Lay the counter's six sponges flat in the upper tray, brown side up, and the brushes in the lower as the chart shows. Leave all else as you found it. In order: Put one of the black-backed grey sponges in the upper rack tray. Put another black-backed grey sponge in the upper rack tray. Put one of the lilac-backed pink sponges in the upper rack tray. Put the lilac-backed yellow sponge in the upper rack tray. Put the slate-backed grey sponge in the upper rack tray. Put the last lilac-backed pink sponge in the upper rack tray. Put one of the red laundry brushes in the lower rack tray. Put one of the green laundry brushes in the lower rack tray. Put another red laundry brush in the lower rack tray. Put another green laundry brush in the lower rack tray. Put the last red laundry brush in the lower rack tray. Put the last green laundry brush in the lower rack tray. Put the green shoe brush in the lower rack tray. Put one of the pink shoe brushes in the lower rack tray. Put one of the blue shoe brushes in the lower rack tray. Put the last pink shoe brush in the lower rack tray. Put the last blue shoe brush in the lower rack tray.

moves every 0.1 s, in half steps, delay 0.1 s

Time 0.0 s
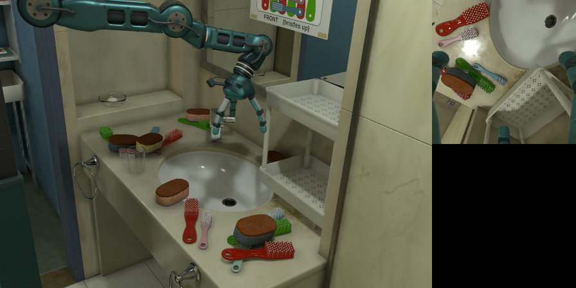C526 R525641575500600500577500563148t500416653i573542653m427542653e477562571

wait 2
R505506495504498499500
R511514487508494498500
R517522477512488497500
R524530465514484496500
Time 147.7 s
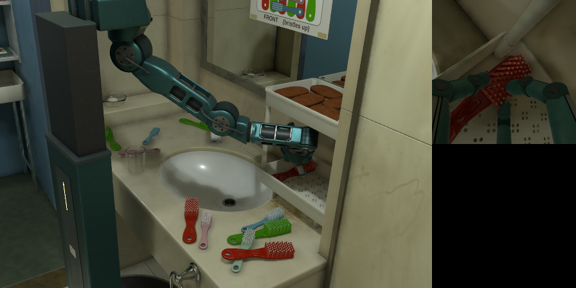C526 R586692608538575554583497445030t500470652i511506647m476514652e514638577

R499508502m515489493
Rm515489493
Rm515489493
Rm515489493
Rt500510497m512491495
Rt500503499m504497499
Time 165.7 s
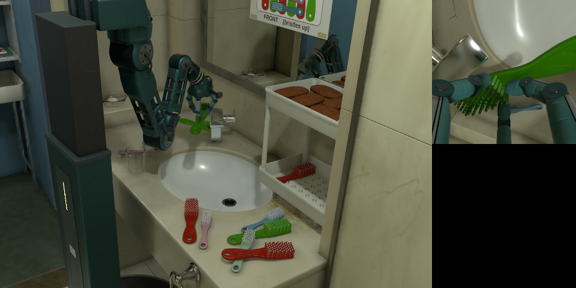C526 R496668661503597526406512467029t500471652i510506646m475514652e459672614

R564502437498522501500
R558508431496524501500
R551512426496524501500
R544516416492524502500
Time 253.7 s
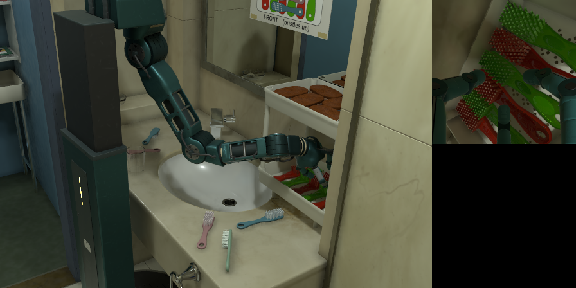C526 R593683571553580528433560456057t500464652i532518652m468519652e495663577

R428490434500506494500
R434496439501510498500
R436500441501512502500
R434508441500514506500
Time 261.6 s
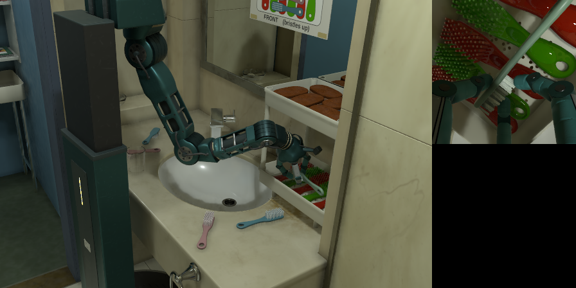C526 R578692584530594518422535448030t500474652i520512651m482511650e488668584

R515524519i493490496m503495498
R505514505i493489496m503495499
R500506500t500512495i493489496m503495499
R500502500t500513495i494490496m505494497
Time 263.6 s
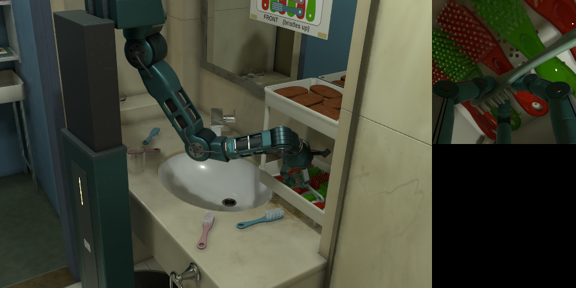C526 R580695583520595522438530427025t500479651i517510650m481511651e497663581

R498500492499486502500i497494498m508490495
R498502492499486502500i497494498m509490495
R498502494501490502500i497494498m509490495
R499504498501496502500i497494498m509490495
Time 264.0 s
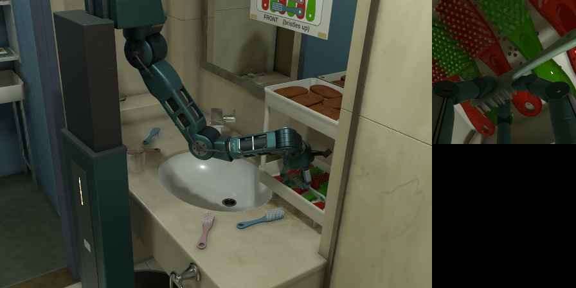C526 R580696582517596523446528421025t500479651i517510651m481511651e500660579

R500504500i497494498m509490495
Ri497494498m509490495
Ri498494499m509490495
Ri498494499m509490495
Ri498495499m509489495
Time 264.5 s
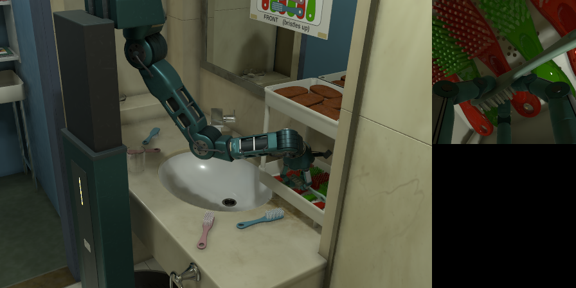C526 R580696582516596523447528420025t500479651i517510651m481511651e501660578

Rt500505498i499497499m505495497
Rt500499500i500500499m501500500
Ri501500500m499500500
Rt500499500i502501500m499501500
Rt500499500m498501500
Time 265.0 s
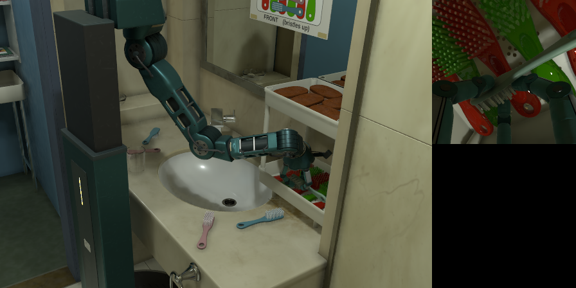C526 R580696582516596523446528420028t500477651i517510650m479512652e501660578

Rt500498500i503502500m498501500
Rt500491500i508505501m493504500
Rt500492501i509505502
R500500500t500494501m495503501
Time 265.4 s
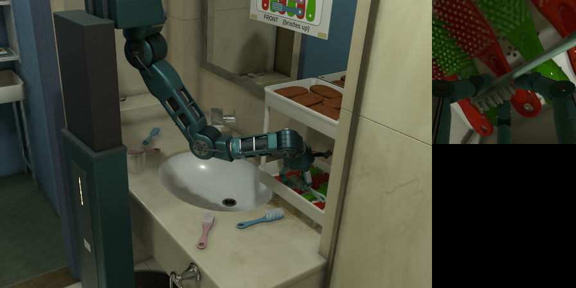C526 R580696582516596523446528420039t500471651i523513651m475514652e501660578

Ri504502501
Rt500499500i502501500
Rt500499500
R500502500
hold
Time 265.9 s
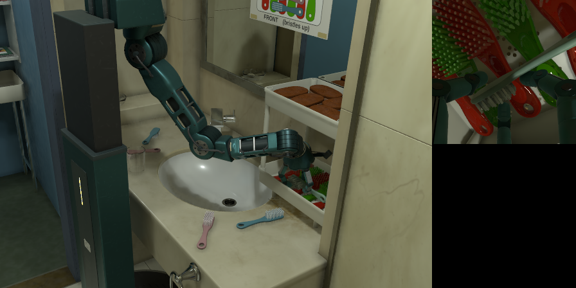C526 R580696582516596523446528420049t500467652i528516652m472516653e501660578

hold
Ri501500500
R499500498502502499500
R499496496501506498500
R498494494503510495500
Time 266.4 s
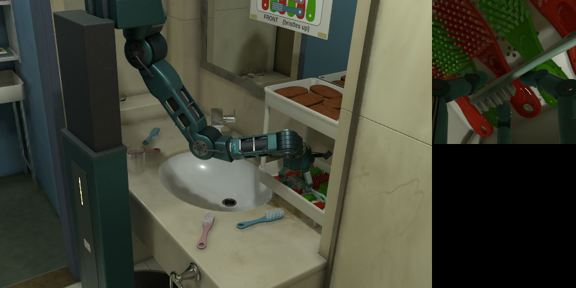C526 R580696581516596523446529421050t500467652i529517652m472516653e501660578

R498494494503512495500
R498494494503512497500
R498494494503512497500
R498496492505512495500
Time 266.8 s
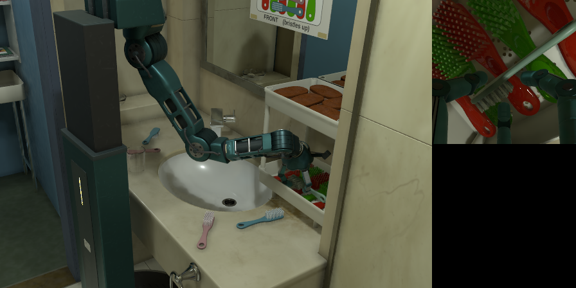C526 R579695580521595524440532427050t500467652i529517652m472516653e498662579

R498496492505512495500
R498494494503512495500
R498496494503510497500
R498498494503510497500
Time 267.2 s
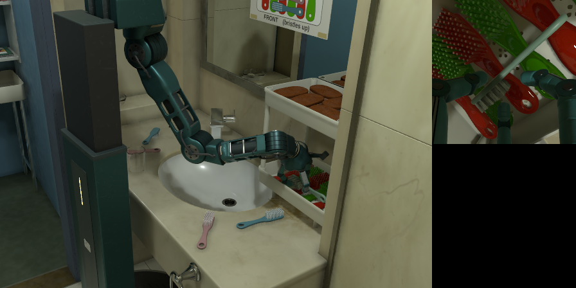C526 R579694579527593524435536433050t500467652i529517652m472516653e494664579

R500498494503512495500
R498498494503512495500
R498496494503510497500
R499498496503508497500
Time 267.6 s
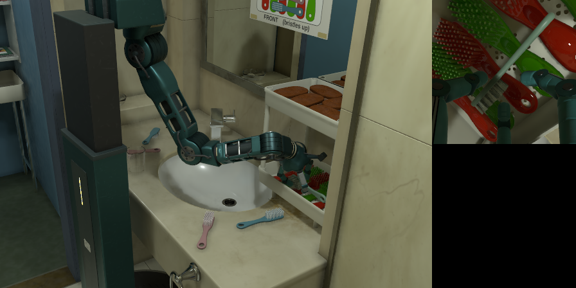C526 R579693577532592524431540440050t500467652i529517652m472516653e492666580

R499500498
R500500500500500500500
hold
hold
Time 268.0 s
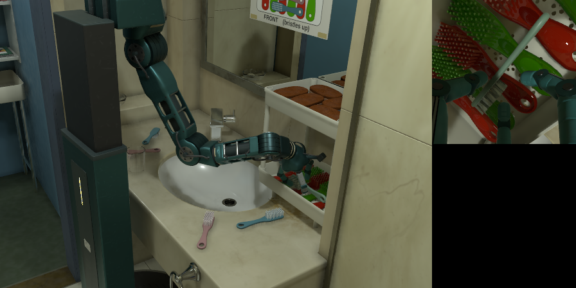C526 R579693577533591525430541442050t500467652i529517652m472516653e490666580

R503500505
R506502509
R508498508
R508494508
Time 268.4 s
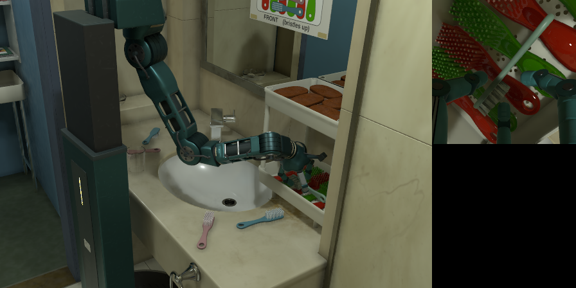C526 R580693578533591525430541442050t500467652i529517652m472516653e491666580

R508490506
R508490506
R510490506
R510492508
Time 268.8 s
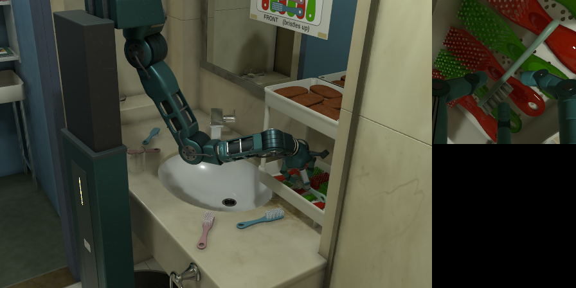C526 R582691579533591524430541442050t500467652i529517652m472516653e492665580

R510492508
R510494508
R512496507
R512496507
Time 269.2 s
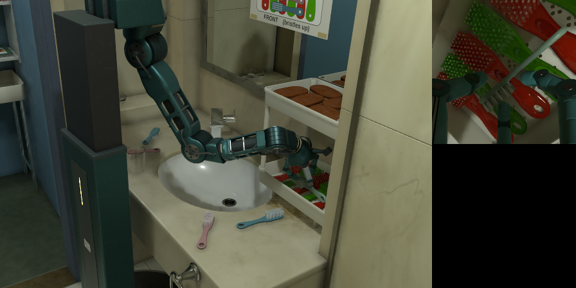C526 R584690581533591525430541442050t500467652i529517652m472516653e494664580

R510496506
R505494505
R498488499
R490480494
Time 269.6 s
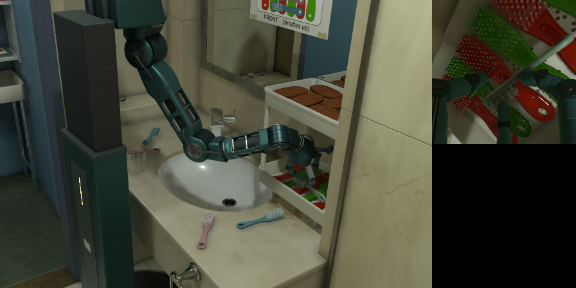C526 R586689582533591525430541442050t500467652i529517652m472516653e496663581

R492486494
R495496497
hold
hold
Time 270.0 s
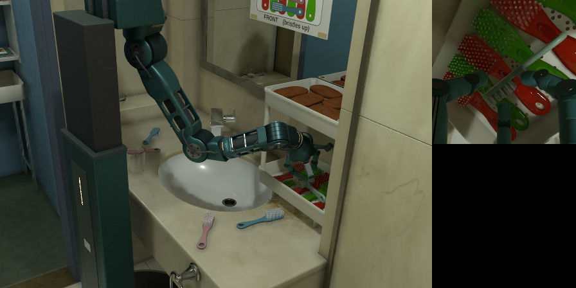C526 R585686581533591524430541442050t500467652i529517652m472516653e496663580

R490504515499508502500t500497500i502501500m497502500
R477510529496516507500
R472512534496520509500i502501500
R475512530496522507500
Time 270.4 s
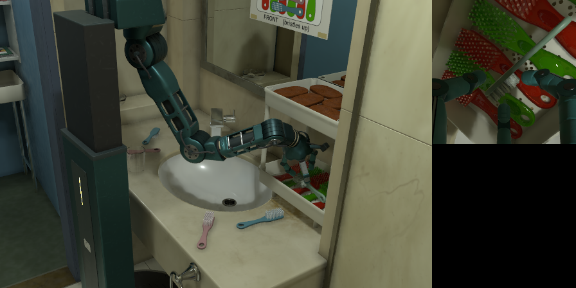C526 R581688585531593520424537447054t500464652i530517652m469518653e493666583

R484516519496522509500
R494520510496520509500
R501520504498518507500
R503518503497516505500
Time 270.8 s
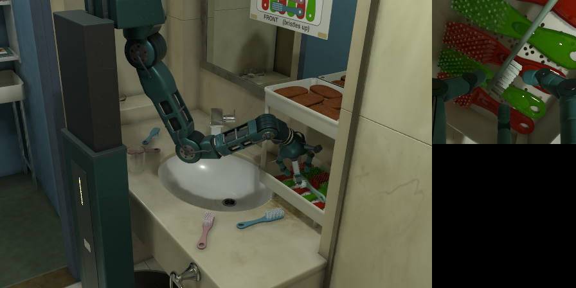C526 R579692588528595513414531459056t500464652i531518652m469518653e489668588

R502520501
R502522501499504502500
R500516500
R500506500500500500500
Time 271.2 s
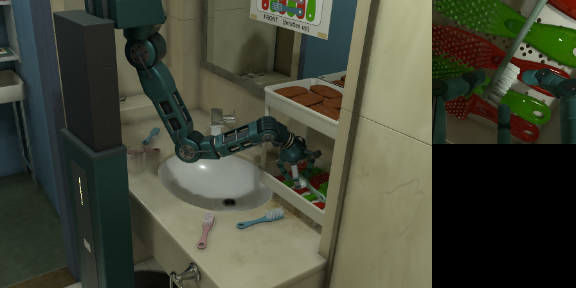C526 R579696589526596511411528464056t500464652i531518652m468518653e488669590

hold
hold
Rt500502500i498499500m503498500
R501500498t500508500i493496500m508496500
Rt500511500i490494500m511494500
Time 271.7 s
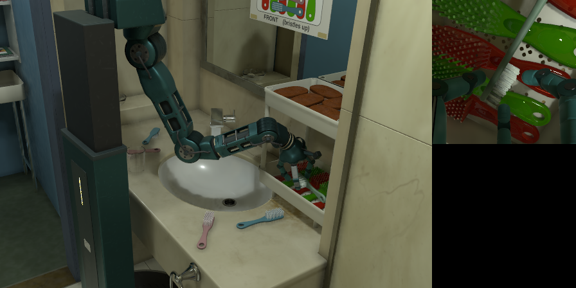C526 R579697588526596511411528464053t500465652i530517652m470517653e488669590

Rt500512500i490494500m511494500
Rt500501500i498499500m503498499
Rt500504498i495497497m506496497
R500500500t500508496i490494495m511494494
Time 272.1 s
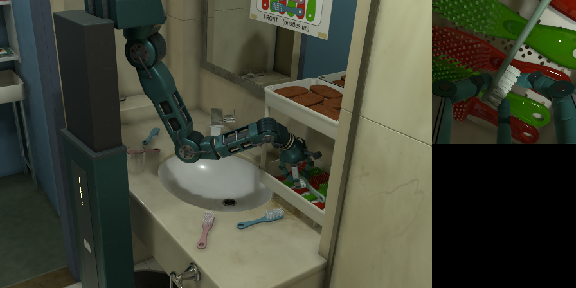C526 R579696588526596511411529464037t500472653i523513653m477513653e488669589

Rt500511496i488493494m512493494
Rt500512496i488493495m512493495
R500498500i491495496m510494496
R498492499m508495497
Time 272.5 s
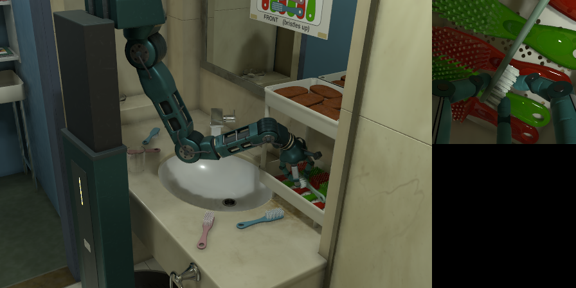C526 R579697588526596511411528464030t500472653i518510650m482510651e488669589

R495488497i493496497
R495486495
R493488496
R495492497t500513495i494495497m507495496
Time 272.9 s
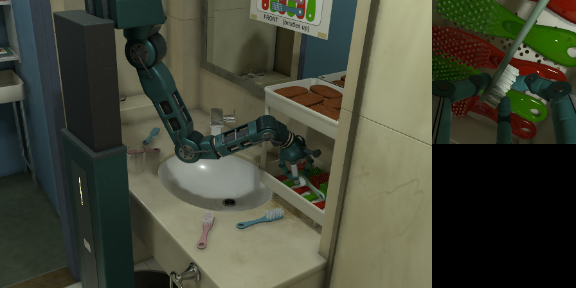C526 R578694587526596511411529464029t500472653i518510650m483510651e488669589

Ri494495497m507494496
Ri494495497m506494496
Ri494494497m506494496
R499496496i495494497m506494496
R489484482503496495500i495494497m506494496
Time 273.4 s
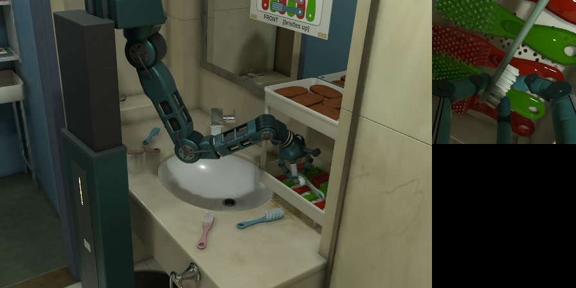C526 R578693587526596511411528464029t500472653i518510650m483510651e488669589

R480472464507494488500i495494497m506493497
R469462448508494485500i495494497m506493497
R461456438508492485500i495493497m505493497
R459464439507494488500i495493497m505493496
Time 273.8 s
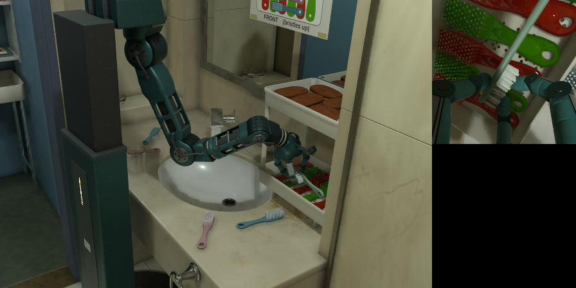C526 R573687579534593516416538462029t500472653i518510650m483510651e485670586

R461476440506498492500i496493497m505492496
R461488440506500500500i496493497m505492496
R459500439506500507500i496493497m505492497
R459514439506502513500i496493497m505492497
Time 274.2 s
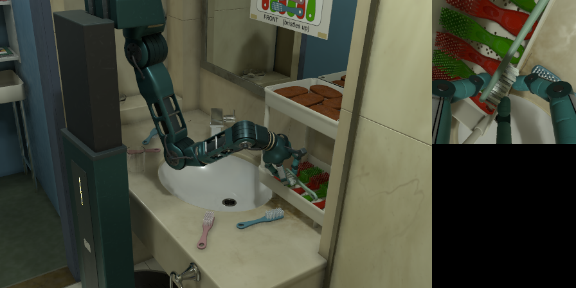C526 R564682565538590521418543462029t500472653i518510650m483510651e481670580

R461526438506504521500i496493498m504492497
R461536438501506533500i497493498m504492497
R461542438494508539500i497493498m504492497
R463542440487508543500i497493497m504492497
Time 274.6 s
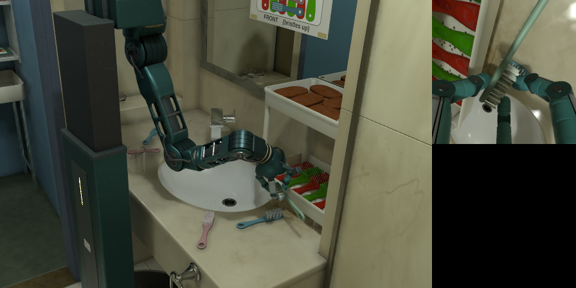C526 R555688552521595522410528466029t500472653i518510651m483510651e482668573

R465538445481506546500t500514495i497493497m504492497
R466534451477504546500i497493497m504492497
R467530455473504545500i497492498m503492497
R468526459473500545500i497492498m503492497
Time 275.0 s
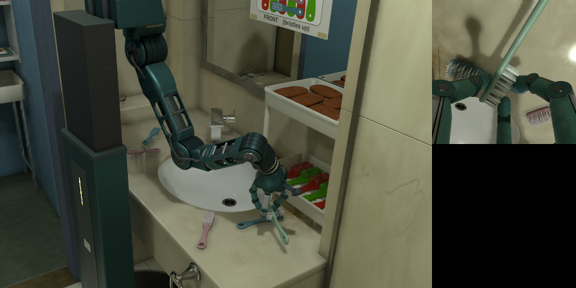C526 R546697540489599509405492469029t500472653i518510650m483510651e488664568

R469522463474498542500i498492498m503492497
R470518467475496538500i498492497m503492497
R469518471476496535500i498492497m503491497
R472520474478496533500i498492498m503491498
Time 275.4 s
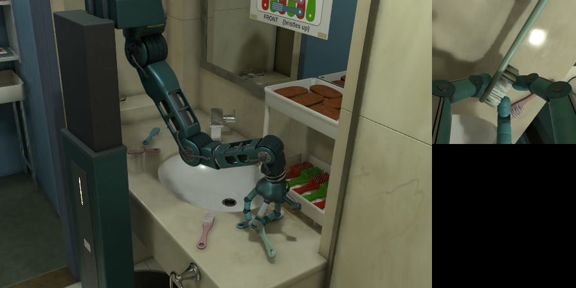C526 R538702531459591490414458472029t500472653i518510651m483510651e494661568

R474522480483494529500i498492498m503491498
R484526486489496520500i498492498m503492497
R492528494494498508500i498492498m503491497
R498518499497498503500i498492498m503491497
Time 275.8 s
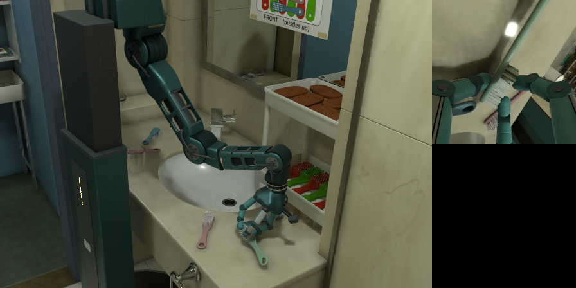C526 R533707527443580480424440475029t500472653i518510651m483510651e497659569

Ri498492498m503491497
Ri498492498m503491497
Ri498492498m503491497
Rt500510496i498495498m503495498
